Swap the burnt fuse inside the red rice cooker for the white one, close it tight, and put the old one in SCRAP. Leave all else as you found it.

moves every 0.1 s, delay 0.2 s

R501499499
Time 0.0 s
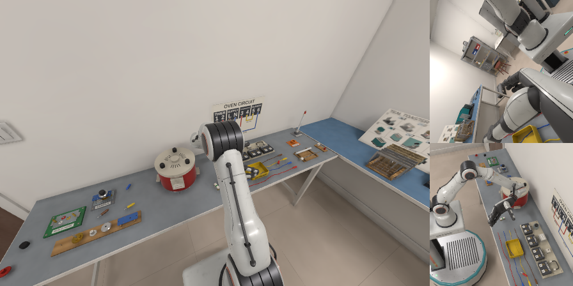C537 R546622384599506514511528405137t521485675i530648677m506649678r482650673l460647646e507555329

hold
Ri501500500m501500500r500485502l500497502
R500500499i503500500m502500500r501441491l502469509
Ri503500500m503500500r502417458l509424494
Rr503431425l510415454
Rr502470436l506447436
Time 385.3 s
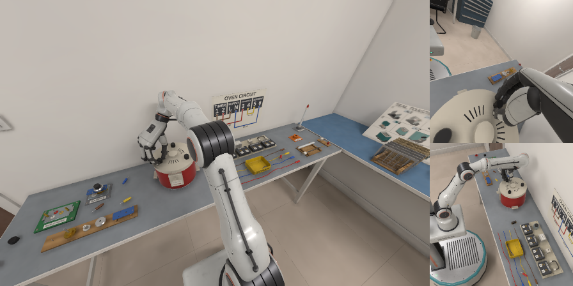C537 R431622381499600500437500422019t522546677i534586679m509586679r486557594l469555585e499551321

Rt501514495i498494497m500494496r500500496l501501496
R501499499500499500500t502517495i498492497m499492496r500500496
Rr500500496l501501496
R501498499500500500500r500500496l501501497
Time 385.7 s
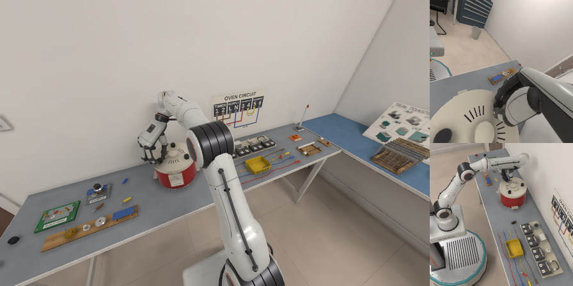C537 R431622381500600500437500422017t521547676i534586678m509585678r486557590l470556581e499552321

R501498499500503500500r500501496l501501497
R501499499500510500500r500501496l500501497
R501499499500519500500
R502498499501528500500r500501496l500501497
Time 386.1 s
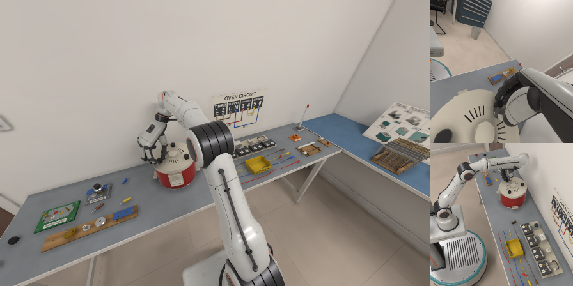C537 R431622381500600500435500424017t521547676i534585678m508585678r486557586l470557578e499551320

R502498499501535501500
R502499498501539501500r500501497l500501497
R502499498501539501500t501516495r499501497
R501499498501538500500
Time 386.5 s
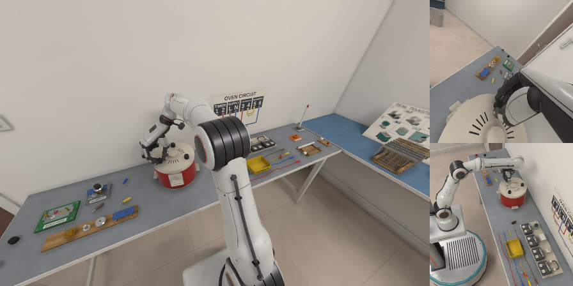C537 R431622381501600499409500459017t521547676i534585678m508585677r486558582l470559574e505544312

R501499498502538500500r499502499
R501499498502536500500
R501499498502533501500
R501499499502531500500
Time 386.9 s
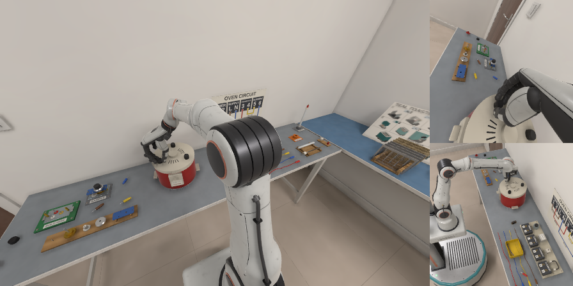C537 R431622381501600499401501515017t521547676i534585678m508585677r485560580l469559573e513536296

R501499499502529499500
R501499499501526499500
R501499499501524500500
R501499499502522500500
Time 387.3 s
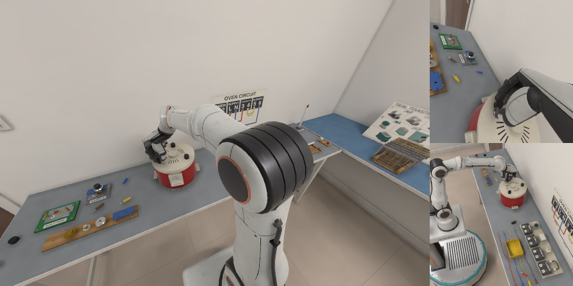C537 R431622381500600499420501560017t521547676i534585678m508585677r485560580l469559573e518532284

R501499499502522499500
R501499499501522499500
R501499499501523499500
R501499499501524499500
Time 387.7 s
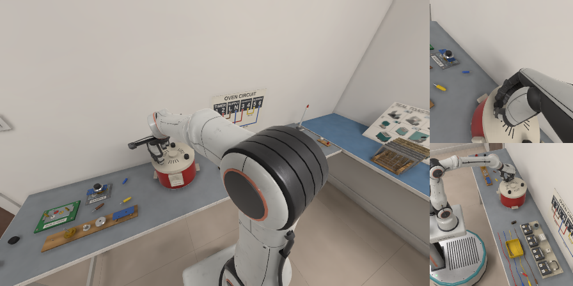C537 R431622380499600499445500583017t521547676i534585678m508585678r485560580l469559573e519532280

R501499500501527499500
R501499500500531499500
R501499500500535498500
R501499500500538498500
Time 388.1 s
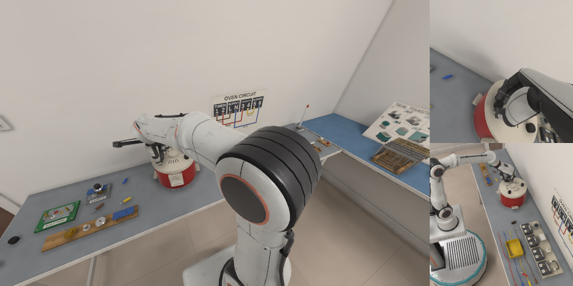C537 R431622380499600500475500597017t521547676i534586678m508585678r485560580l469559573e517532280

R501498500501539498500
R501498501501539498500
R501498501500539499500
R501498501499538499500
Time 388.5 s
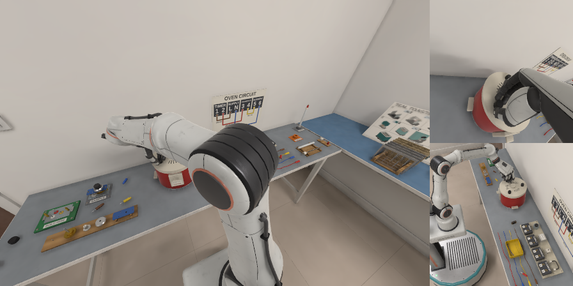C537 R431622380499600500538500592017t521547676i534585678m508585677r485560580l469559573e505535288

R501498501499537499500
R501498500500530499500
R501498500500522499500t502512497i499494499m500494498r500501499
R501498500499512499500t501504499i500498499m500498499
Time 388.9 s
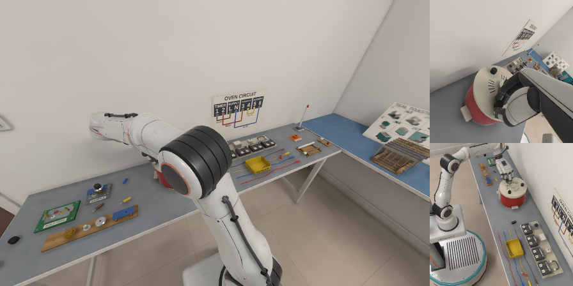C537 R431622380499600501579501561017t521547676i534585678m508585678r485560580l469559573e492542297

Rt500499500i500501500m500501500r500499500
R502498500499499499500t500499500r500499500
R502498500500496500500t500498500i500502500m500501500
R501499499500490500500t500498500i500503500m500502500
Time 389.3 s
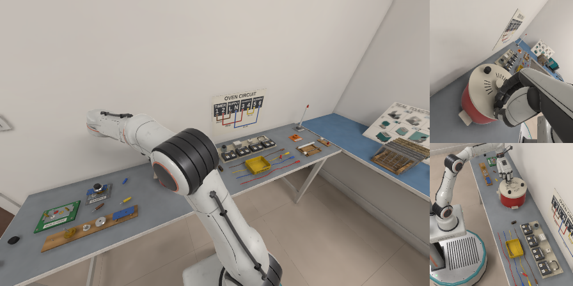C537 R430622380500600500585500552020t520545676i534586678m508587678r486560580l469559573e488545299

R501499499500483500500t501496500i500505500m500506500r500500502l500499502
R502499499500473500500t501496500i500505500r500497504l500500504
R502499499500466501500r500498508l500498504
R502498498500463501500m501502500r500499506l502496505
